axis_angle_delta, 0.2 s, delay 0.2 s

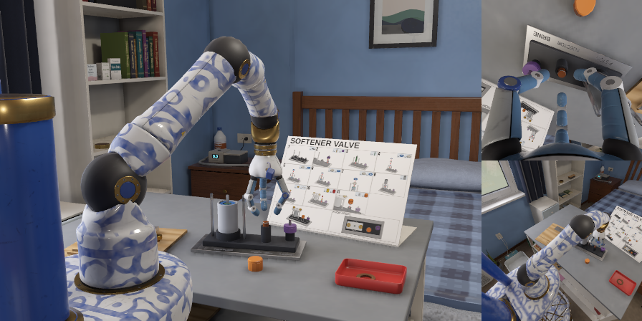R 597 -66 123, 0 0 -100, 0 100 0, 46, tips 0 -31 146, 27 15 147, -27 16 147. Base. Camera -643 -573 510, 89 42 -19, 42 -91 -2

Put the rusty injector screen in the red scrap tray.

position: 0.0 0.0 -0.6; rotation: -0.27 -0.90 0.33 0.5; gripper: 4.5; thumb: 0.0 0.1 0.0; index: 0.0 0.1 0.0; middle: 0.1 0.0 0.0
base: 0.0 0.0 0.0
